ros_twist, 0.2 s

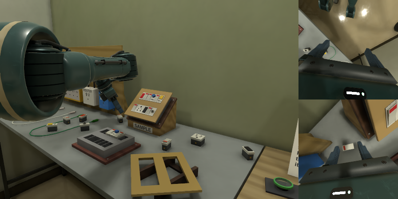R 623 -294 850, 17 -45 -88, -93 -36 0, 56. L 296 148 1028, 0 0 -100, 0 100 0, 110. Base. Camera -327 -431 1116, 97 -1 -22, -1 -100 0

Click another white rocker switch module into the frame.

right_twist: {linear: {x: 0.018, y: 0.003, z: -0.072}, angular: {x: 0.02, y: -0.01, z: 0.02}}
right_gripper: {position: 0.056}
left_twist: {linear: {x: 0.000, y: 0.000, z: 0.000}, angular: {x: 0.00, y: 0.00, z: 0.00}}
left_gripper: {position: 0.110}
cmd_vel: {linear: {x: 0.000, y: 0.000}, angular: {z: 0.00}}
